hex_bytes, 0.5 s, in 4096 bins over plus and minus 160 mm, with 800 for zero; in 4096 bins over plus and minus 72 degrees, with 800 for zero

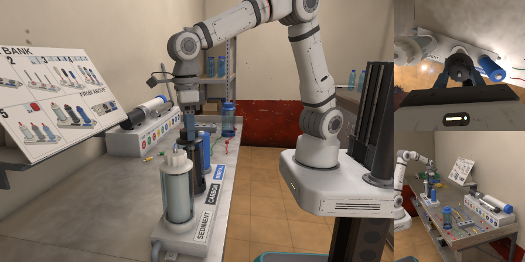R -27 193 596, 2 100 0, -17 0 99, 50. Base. Camera 413, -1 30 95, 100 3 0

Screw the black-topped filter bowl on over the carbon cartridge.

8037F785A7F9808802A59800800800
